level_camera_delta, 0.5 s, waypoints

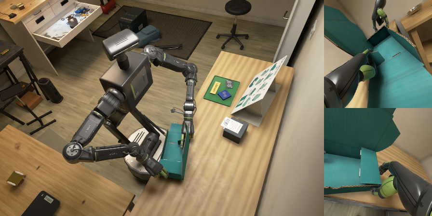R -140 1208 479, 12 99 4, 77 -7 -64, 56, tips 17 21 125, 22 95 124, 7 90 125, -10 41 66, -21 39 59. L 11 1282 702, -7 93 -37, 12 38 92, 0, tips 21 -86 80, 28 -142 99, 6 -40 64, -10 -38 58, -22 -38 54. Base. Camera 2138, -8 79 60, 99 11 0

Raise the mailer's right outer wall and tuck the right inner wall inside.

R500497501488505490512t498488500i502497500m500499501l500501499 L500512503504500499500t500498498i500507507r500500500l500500500 B500500500
